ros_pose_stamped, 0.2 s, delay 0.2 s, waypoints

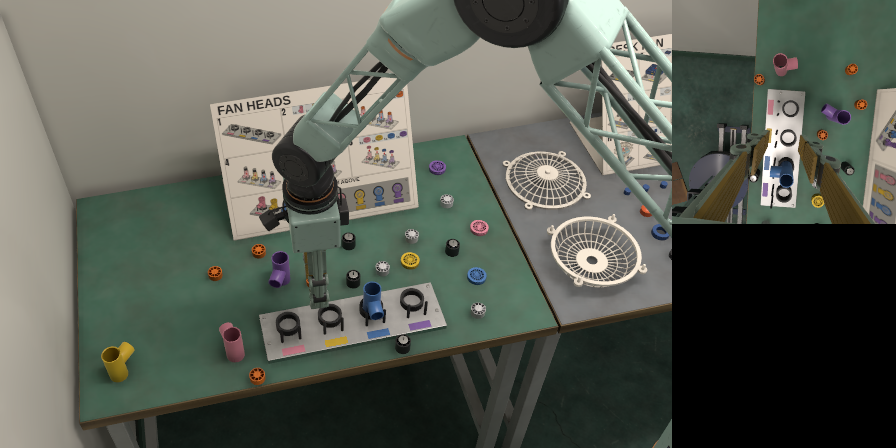R 609 -503 953, -1 0 -100, -7 -100 0, 58. Base. Camera 758 383 2144, -14 -64 -75, -98 22 -1
pose: {position: {x: 0.6094, y: -0.5028, z: 0.9529}, orientation: {x: -0.999, y: 0.034, z: 0.004, w: 0.002}}
gripper: {position: 0.0579}
base: {forward: 0.0000, left: 0.0000, turn_left: 0.000}

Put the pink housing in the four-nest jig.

pose: {position: {x: 0.6723, y: -0.4965, z: 0.9529}, orientation: {x: -0.950, y: -0.314, z: 0.000, w: 0.003}}
base: {forward: -0.0002, left: 0.0000, turn_left: 0.000}
